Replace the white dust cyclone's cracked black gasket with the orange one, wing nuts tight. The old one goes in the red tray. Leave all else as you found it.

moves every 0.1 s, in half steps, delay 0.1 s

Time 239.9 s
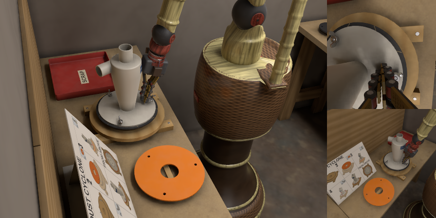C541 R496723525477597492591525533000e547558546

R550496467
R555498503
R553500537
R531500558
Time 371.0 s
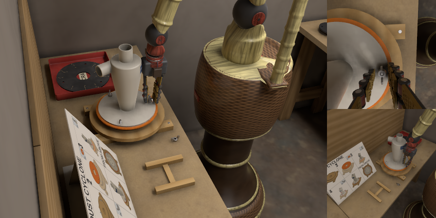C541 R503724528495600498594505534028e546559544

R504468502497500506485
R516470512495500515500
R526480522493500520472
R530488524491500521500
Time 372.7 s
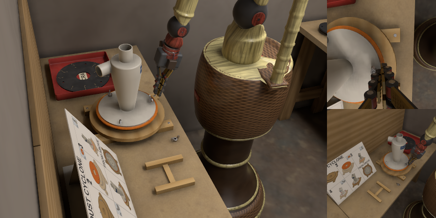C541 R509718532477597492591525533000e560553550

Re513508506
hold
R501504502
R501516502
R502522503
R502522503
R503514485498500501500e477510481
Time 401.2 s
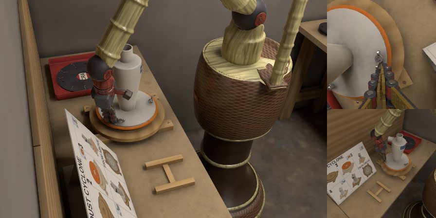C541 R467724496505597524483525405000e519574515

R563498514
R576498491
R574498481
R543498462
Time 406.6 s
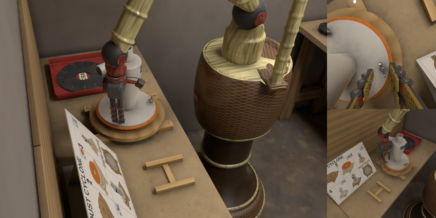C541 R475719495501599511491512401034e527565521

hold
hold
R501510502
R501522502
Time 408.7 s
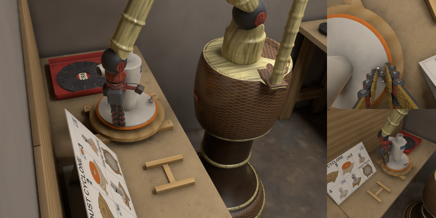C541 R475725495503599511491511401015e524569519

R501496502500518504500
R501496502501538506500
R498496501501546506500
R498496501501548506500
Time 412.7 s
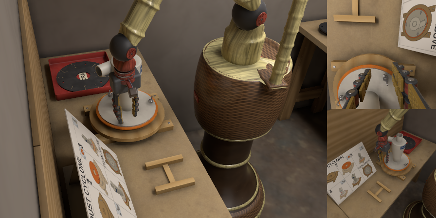C541 R485706483501600506410503457049e539557521

R584442498493486499540
R587446503495484499540
R588448510496484498535
R591448517499486498500
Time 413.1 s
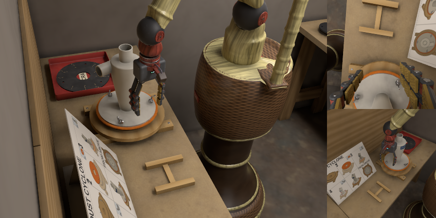C541 R503694482499600501416499446084e556546529

R590450520499486498500
R585454520501486497500
R575458519501488497500
R556468517501490497500
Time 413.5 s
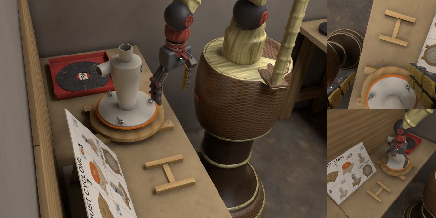C541 R522683485498600500422499438110e572538539

R536480511501494497500
R517490506
R506496503
hold
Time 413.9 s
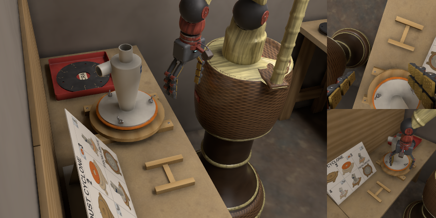C541 R531679487499600500425499434110e579536545

hold
hold
hold
R502496503
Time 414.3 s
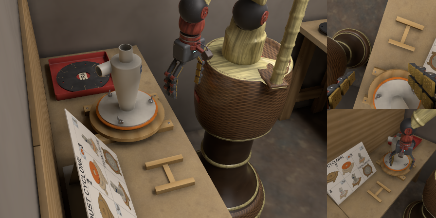C541 R531679487500600500425500434110e579536545

R502496503
R502496503
hold
R502496503
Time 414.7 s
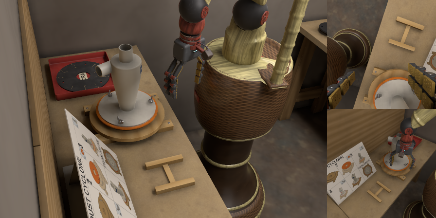C541 R531679487500600500425500434110e579536545

hold
hold
hold
hold
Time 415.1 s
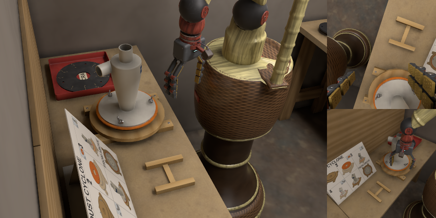C541 R531679487500600500425500434110e579536545

done
